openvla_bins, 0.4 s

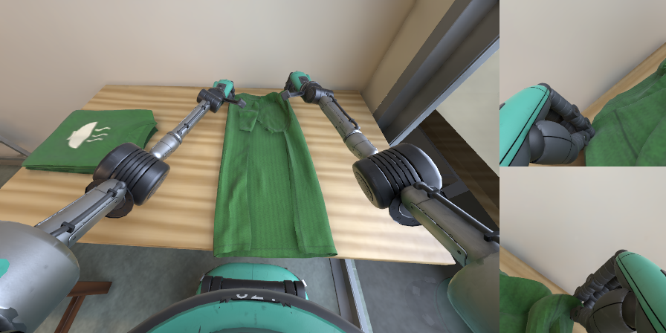R 161 -322 711, -17 0 99, -11 -99 -2, 0, tips 15 38 124, 21 51 126, 3 50 126, -13 47 122, -28 49 109. L -83 -302 740, 8 6 100, -18 98 -4, 0, tips 15 -51 121, 22 -53 126, 4 -46 125, -12 -47 122, -28 -49 109. Base. Head 3 46. Camera 1248, -1 -57 -82

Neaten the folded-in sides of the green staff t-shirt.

119 134 135 128 128 128 0 128 128 128 128 128 128 128 128 128 128 128 128 128 128 128 128 128 128 128 128 128 0 128 128 128 128 128 128 128 128 128 128 128 128 128 128 128 128 128 128 128 128
